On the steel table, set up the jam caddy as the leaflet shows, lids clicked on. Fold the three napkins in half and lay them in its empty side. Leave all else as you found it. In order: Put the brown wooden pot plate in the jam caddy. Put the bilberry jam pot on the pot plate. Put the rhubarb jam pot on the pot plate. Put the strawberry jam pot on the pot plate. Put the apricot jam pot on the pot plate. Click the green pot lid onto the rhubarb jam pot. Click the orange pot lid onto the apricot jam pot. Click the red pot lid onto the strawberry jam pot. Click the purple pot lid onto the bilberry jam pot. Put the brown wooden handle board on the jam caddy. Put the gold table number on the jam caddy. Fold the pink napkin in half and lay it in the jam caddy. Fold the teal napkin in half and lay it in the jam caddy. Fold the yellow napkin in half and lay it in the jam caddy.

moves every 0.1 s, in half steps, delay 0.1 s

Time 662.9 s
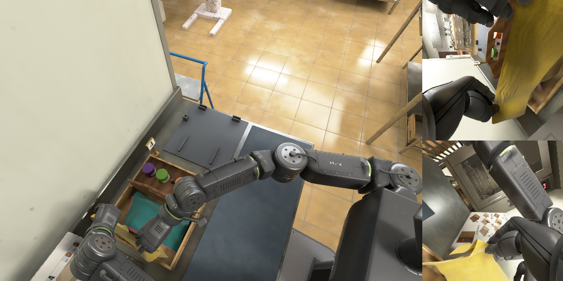C558 R451665266450586486455460420000t512535605i516545606m504544608r489538603l477540592e550644319 L414667285431571514463482409000t514463602i517452605m504452604r490457602l476455592e496644223

R506502502
R508504502 L506502502499500502500
R509510505502500501500 L506506502499500504500
R510512507502500499500 L506508502
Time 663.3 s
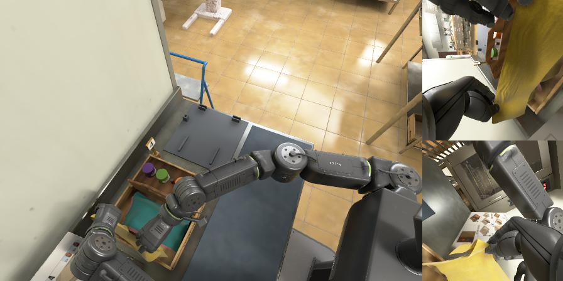C558 R451666267450586486455461420000t512535605i516545606m504544608r489538603l477540592e550645319 L414667285431571514463482409000t514463602i517452605m504452604r490457602l476455592e496644222

R512514508505500497500 L507508504
R514512510507500496500 L510508509502500501500
R515510515509500496500 L513506512504500499500
R516508515510500495500 L516506517
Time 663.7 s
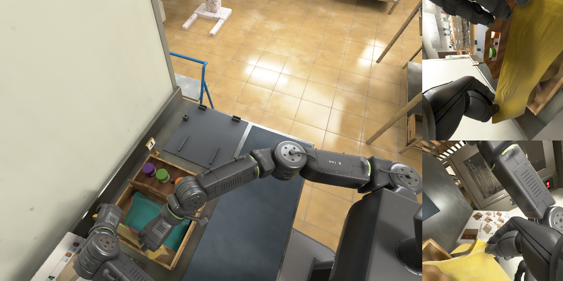C558 R452668268452587489454464418000t512535605i516545606m504544608r489538603l477540592e551645321 L414669286431571515463482409000t514463602i517452605m504452604r490457602l476455592e496646221

R518508518510500495500 L516506517507500498500
R518508516510500495500 L516506517507500498500e501502498
R518508516510500495500 L516508517507500498500e501504498
R516508515512500495500 L516508517509500498500
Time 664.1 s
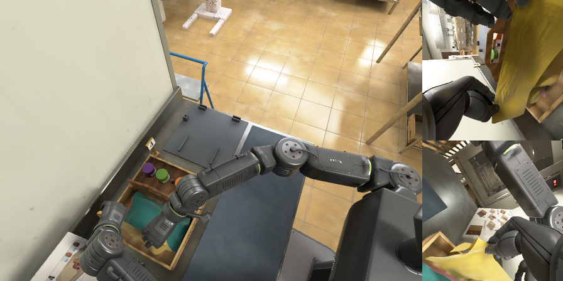C558 R454670271454589494453470417000t512535605i516545606m504544608r489538603l477540592e551644323 L416670289432571517462486408000t514463602i517452605m504452604r490457602l476455592e496646219

R516508515512500495500 L516510517509500496500
R516508515510500495500 L514510517509500496500
R515508513507500496500 L515508515507500496500
R516508511507500496500 L513506512
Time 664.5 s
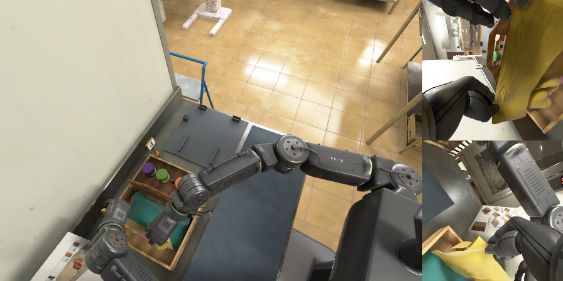C558 R456672274457590499453477415000t512535605i516545606m504544608r489538603l477540592e552642325 L418672291433572521462492408000t514463602i517452605m504452604r490457602l476455592e496648218

R512506508 L512504510504500499500
R510504507505500497500 L508504507504498499500
hold
L505500504
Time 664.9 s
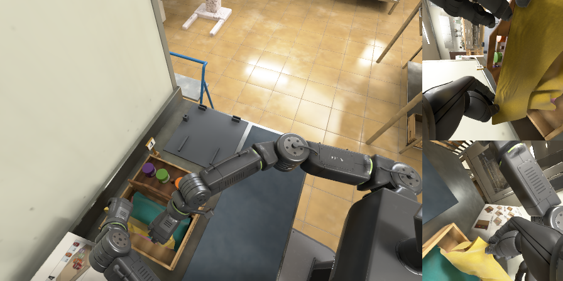C558 R457673275458591502453480414000t512535605i516545606m504544608r489538603l477540592e552642325 L419673292434572522462494408000t514463602i517452605m504452604r490457602l476455592e496649217

hold
hold
hold
hold
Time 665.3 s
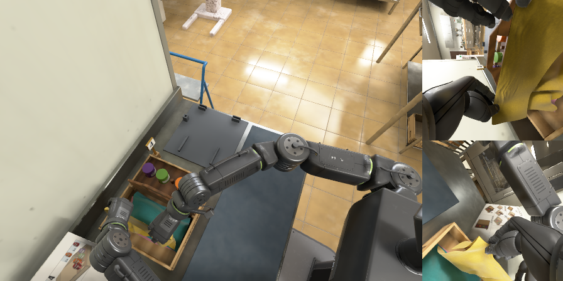C558 R457673275458591502452480414000t512535605i516545606m504544608r489538603l477540592e552642325 L419673293434572522463494407000t514463602i517452605m504452604r490457602l476455592e495649217

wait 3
R508500502502500501500 L505500504502500501500
R509504505504500499500 L507504506502500499500
R510510509507500498500 L508508509505500497500
R512514510510500495500 L509512511507500498500
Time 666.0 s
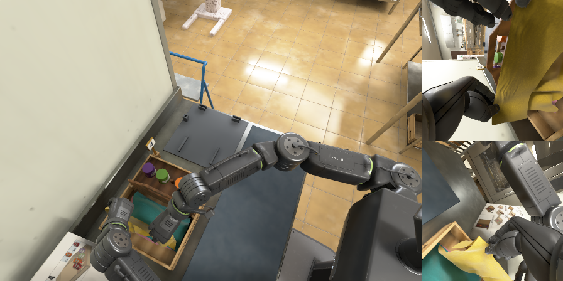C558 R457674276459591504452482414000t512535605i516545606m504544608r489538603l477540592e552642326 L420674293435572523463496407000t514463602i517452605m504452604r490457602l476455592e495650217

R513516512512500493500 L511514512509500496500
R513516512514500494500 L511516513509500496500
R513516514514500494500 L511516513509500496500
R514518517514500496500 L512518516509500496500
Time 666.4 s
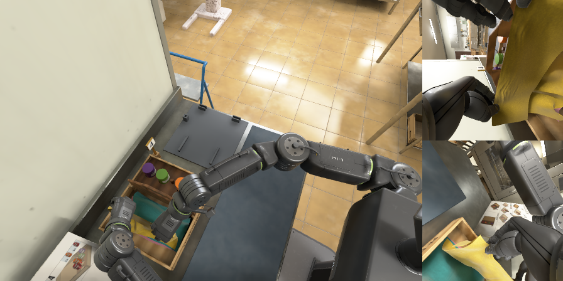C558 R458677278462592511452490413000t512535605i516545606m504544608r489538603l477540592e552641325 L421677295436572527463502407000t514463602i517452605m504452604r490457602l476455592e495653217

R513518518512500495500 L512516516507500496500
R513516518512500495500 L511516518507500496500
R515516519512500495500 L511516518507500496500
R515516519514500496500 L511516518507500496500
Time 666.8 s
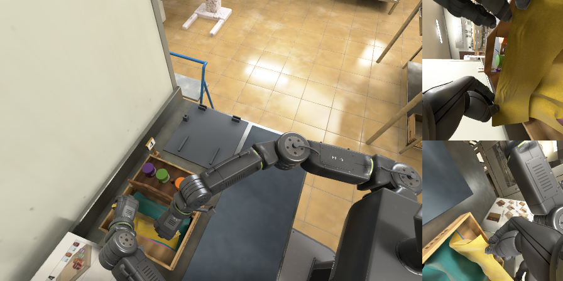C558 R460680281464592517452498412000t512535605i516545606m504544608r489538603l477540592e553641326 L422680298438573530463507407000t514463602i517452605m504452604r490457602l476455592e495655217

R514516517514502496500 L510514515506500495500
R511516512511502497500 L509514513506500495500
R508512507502500501500 L507512506501500498500
R506508500493500504500 L502506499498500501500
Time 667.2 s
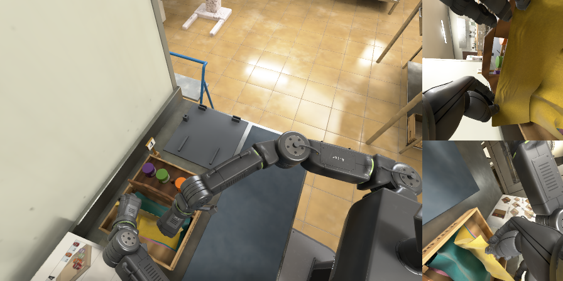C558 R461683284466591523452504413000t512535605i516545606m504544608r489538603l477540592e553641327 L423683300440573532463510408000t514463602i517452605m504452604r490457602l476455592e496657218

R502504494486500506500 L500502492493500504500
R501504490483500508500 L499500489490500505500
R498502485481500507500 L498500487490500505500
R498502485481500507500 L496500484490500505500
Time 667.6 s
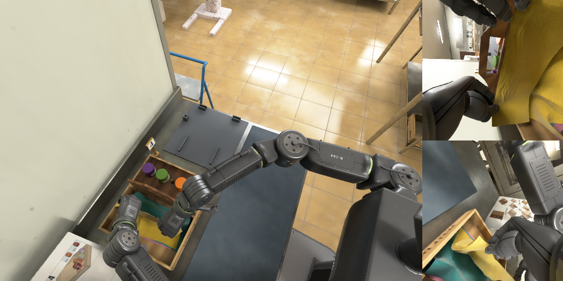C558 R460684282462592515452494413000t512535605i516545606m504544608r489538603l477540592e553644329 L422684298439573529462505407000t514463602i517452605m504452604r490457602l476455592e496657218

R498502485481500507500 L496500484490500505500
R498502485481500507500 L496500484490500505500
R498502485481500507500 L496500486490500505500
R498502485481500507500 L496500486490500505500
